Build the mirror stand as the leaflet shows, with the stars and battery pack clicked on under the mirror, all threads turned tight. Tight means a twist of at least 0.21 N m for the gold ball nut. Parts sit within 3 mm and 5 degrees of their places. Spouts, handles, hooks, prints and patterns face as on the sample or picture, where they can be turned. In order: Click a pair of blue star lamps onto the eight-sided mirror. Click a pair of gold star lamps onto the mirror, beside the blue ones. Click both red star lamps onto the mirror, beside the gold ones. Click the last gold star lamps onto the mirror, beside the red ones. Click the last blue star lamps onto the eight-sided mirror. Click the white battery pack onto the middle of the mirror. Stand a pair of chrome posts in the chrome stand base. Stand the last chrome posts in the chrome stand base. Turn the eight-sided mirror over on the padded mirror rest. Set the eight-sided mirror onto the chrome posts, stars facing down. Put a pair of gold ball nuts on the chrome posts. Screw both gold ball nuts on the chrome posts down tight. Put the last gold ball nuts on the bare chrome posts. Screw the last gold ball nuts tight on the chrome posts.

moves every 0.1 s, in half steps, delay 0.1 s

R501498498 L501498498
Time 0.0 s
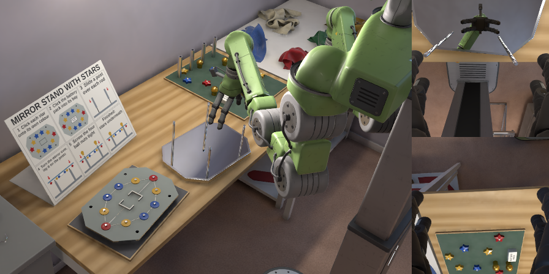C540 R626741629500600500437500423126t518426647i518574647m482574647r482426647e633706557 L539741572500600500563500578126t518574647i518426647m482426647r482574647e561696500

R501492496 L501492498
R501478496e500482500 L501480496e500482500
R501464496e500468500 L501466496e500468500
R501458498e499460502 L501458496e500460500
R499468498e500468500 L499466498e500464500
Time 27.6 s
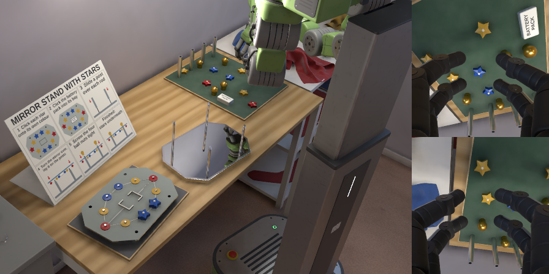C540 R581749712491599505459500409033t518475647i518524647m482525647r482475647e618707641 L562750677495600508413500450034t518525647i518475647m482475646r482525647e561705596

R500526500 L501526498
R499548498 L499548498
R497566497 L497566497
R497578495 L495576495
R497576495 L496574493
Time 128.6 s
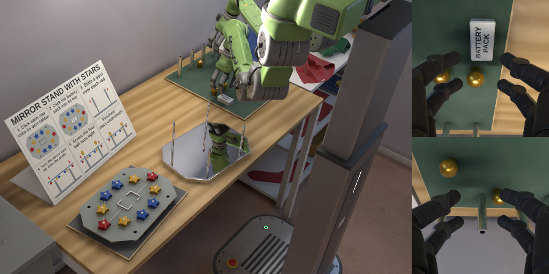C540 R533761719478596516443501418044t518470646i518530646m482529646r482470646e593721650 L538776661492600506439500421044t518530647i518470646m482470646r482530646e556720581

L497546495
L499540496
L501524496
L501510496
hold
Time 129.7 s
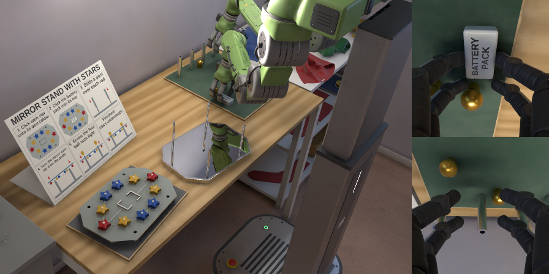C540 R533761719478596516443501418044t518470646i518530646m482529646r482470646e593721650 L538785661492600506440500420030t518522647i518476647m482479646r482521646e556722581

L501500498t500473486i500538480m500533482r500467482
Lt500459472i500555457m500547462r500453462
Lt500455468i500558450m500543461r500457461
Lt500454468i500560449m500540465r500460465
hold
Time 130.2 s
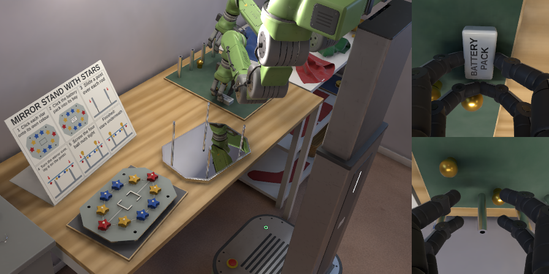C540 R533761719478596516443501418044t518470646i518530646m482529646r482470646e593721650 L538785661492600506440500420027t518519646i518477647m482496639r482505639e556722581

Lt500456469i500560448r500461466
hold
hold
L501482498
L501462498
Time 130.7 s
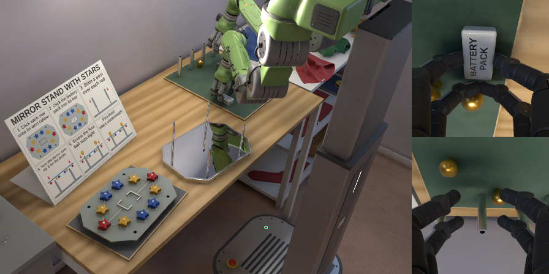C540 R533761719478596516443501418044t518470646i518530646m482529646r482470646e593721650 L538784661492600506440500420027t518519645i518476647m482496640r482505639e556722581

L501438498
L501422496
L501412496
L501410498
L499410498t501457471
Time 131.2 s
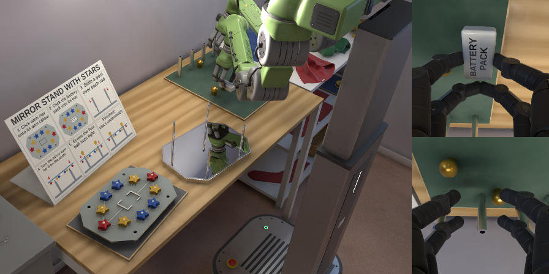C540 R533761719478596516443501418044t518470646i518530646m482529646r482470646e593721650 L538764661492599506440500420027t518519645i518476647m482496640r482505639e555718582

L494410492
L479418478500492500500
L460432457500484500500
Re499500502 L438456434498476499500e476480466
Re499502502 L420480415498470499500e476482445
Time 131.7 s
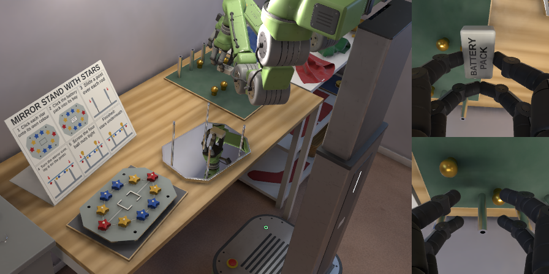C540 R534761719478596516443500418044t518470646i518530646m482529646r482470646e593721650 L530745653491599506448501414027t520519645i518476647m482496640r482505639e552712579

Re498502501 L415496405498466499500e479486436
Re498502501 L418500402498466499500e481490436
L420500402498466501500e486494440
Re500494500 L422500401498466501500e489494443
Re499498502 L427500398498466501500e491492445
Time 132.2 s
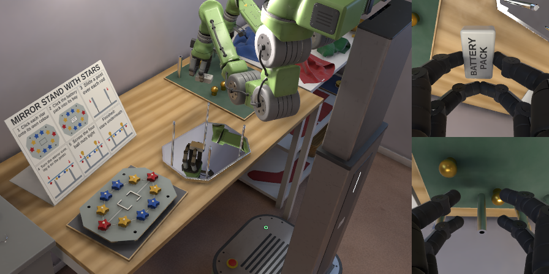C540 R533761719478596516443501418044t518470646i518530646m482529646r482470646e593721650 L511744630491599503474501404027t520519645i518476647m482496640r482505639e549710565

L429500397498466499500e493500452
Re498502501 L432500395498464499500e495498453
Re498502501 L434500394498464501500t499457471i500561447e500492454
L437500391498466501500e501494459
L442500390498466501500e500500465
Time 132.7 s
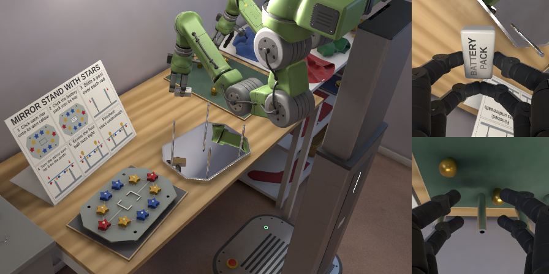C540 R533761719478596516443501418044t518470646i518530646m482529646r482470646e593722651 L493744603490600500505501400027t519519645i518476647m482496640r482505639e548709551

L446500389498466501500e499502468
L448500390498466499500e499500473
L451500386498466499500e496500476
L454502385498464501500e494500476
Re498500501 L458502384498464501500e496498478
